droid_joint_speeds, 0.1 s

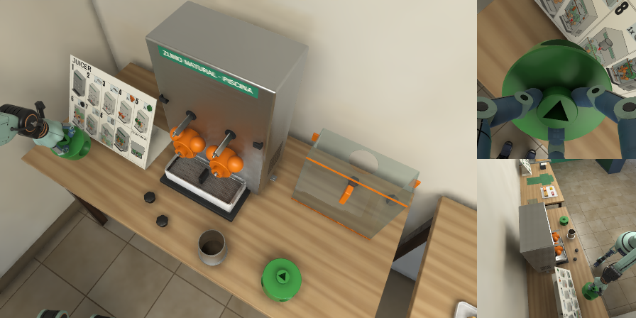R joints 1 27 87 8 33 90, 624 10 183, 39 7 -92, -9 -99 -11, 33, tips 0 -24 146, 22 13 146, -21 12 146. Torso joints 198. Base. Camera 40 -637 1095, 53 4 -84, 10 -99 2

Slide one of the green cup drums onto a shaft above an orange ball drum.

[0.05, -0.28, 0.56, 0.31, -0.86, -0.07, 0.87, 0.000, 0.000, 0.000, 0.000, 0.000, 0.000, 0.000, 0.000, 0.000, 0.000, 0.000, 0.000, 0.00]
